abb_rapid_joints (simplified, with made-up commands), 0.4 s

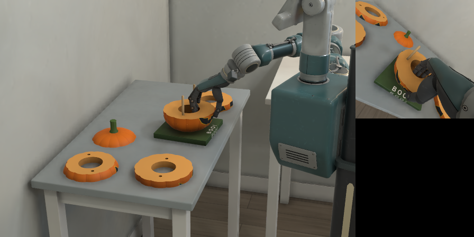R joints 103 67 -100 135 60 -61 59, 464 -131 80, 10 4 -99, 94 32 11, 54, tips 15 12 124, 20 81 125, 5 81 126, -13 84 122, -28 83 109. Torso joints 521. Base. Camera -503 1350 841, 54 -74 -41, -81 -58 -2
MoveAbsJ [103.1,67.2,-99.8,135.0,59.5,-61.2,58.5], v10, fine, tool0;
g_MoveTo 54.2;
Set_thumb [15.2,12.1,124.3];
Set_index [20.5,81.3,125.2];
Set_middle [4.6,81.3,125.7];
Set_ring [-12.8,83.8,121.7];
Set_little [-27.7,83.1,109.5];
Set_torso [521.5];
Set_base [0.0,0.0,0.0];

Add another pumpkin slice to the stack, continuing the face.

MoveAbsJ [104.5,67.2,-98.6,135.0,62.1,-62.3,57.7], v20, fine, tool0;
g_MoveTo 64.9;
Set_thumb [15.2,6.5,124.3];
Set_index [21.5,87.2,125.2];
Set_middle [3.6,86.3,124.7];
Set_ring [-12.3,87.2,121.7];
Set_little [-27.7,89.1,109.5];
Set_base [0.1,-0.2,0.0];
